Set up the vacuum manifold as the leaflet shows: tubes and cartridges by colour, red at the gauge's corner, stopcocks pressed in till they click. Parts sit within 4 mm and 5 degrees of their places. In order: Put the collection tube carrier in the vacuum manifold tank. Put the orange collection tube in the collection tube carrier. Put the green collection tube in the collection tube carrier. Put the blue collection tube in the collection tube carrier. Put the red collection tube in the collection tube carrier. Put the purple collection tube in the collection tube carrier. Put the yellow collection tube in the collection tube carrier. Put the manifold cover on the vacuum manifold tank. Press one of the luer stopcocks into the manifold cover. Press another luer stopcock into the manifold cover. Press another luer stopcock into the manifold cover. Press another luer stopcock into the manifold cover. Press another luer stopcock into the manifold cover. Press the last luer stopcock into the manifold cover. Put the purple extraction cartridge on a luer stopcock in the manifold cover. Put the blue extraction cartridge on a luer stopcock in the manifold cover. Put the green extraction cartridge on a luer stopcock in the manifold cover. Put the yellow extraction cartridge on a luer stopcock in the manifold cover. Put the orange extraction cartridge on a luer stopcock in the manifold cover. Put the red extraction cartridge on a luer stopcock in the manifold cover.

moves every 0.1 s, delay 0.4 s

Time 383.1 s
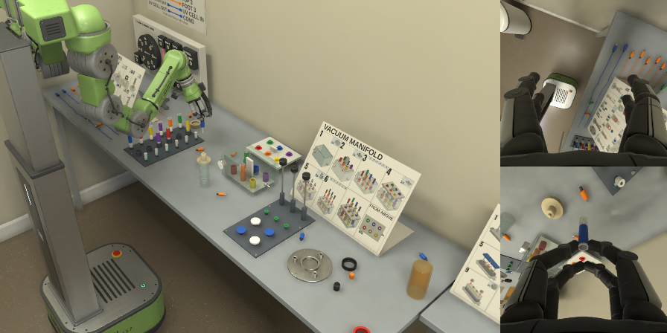C535 R459757701540592497508500600010t518487646i518513646m482506644r482494644e398731643 L252730795500600499553500585126t518574647i518426647m482426647r482574647e292692734

R542493464
R542493464499499499500
R541496465499499500500
R542498465500499500500
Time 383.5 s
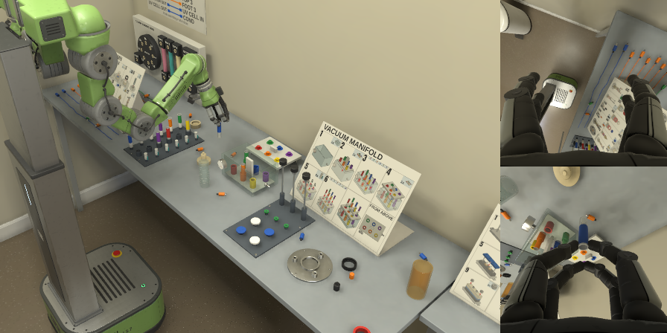C535 R477754687540592498507499600010t518487646i518513646m482506644r482494644e403731639 L252730795500600499553500585126t518574647i518426647m482426647r482574647e292692734

R541505465500499499500
R539515467500499499500
R531523473500499499500
R518528483
